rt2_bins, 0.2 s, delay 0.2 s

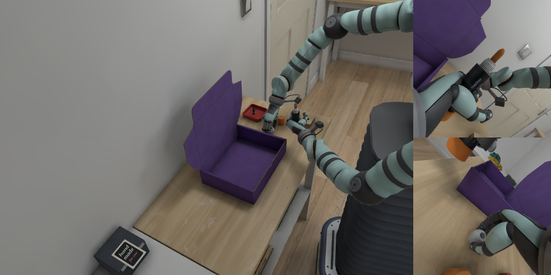R 504 -197 777, 0 0 -100, 42 91 0, 23, tips 13 21 104, 18 57 105, 3 57 105. L 397 -179 900, -8 -100 4, -99 9 6, 1, tips 5 -16 104, 16 -30 61, 5 -29 60. Base. Camera 345 846 1723, 30 -67 -67, -95 -30 -12

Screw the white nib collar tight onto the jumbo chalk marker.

0 128 128 145 128 128 132 232 128 128 128 128 127 128 128 128 128 128 128 128 128 128 128 245 128 128 128 128 128 128 128 128 128 128 128 128
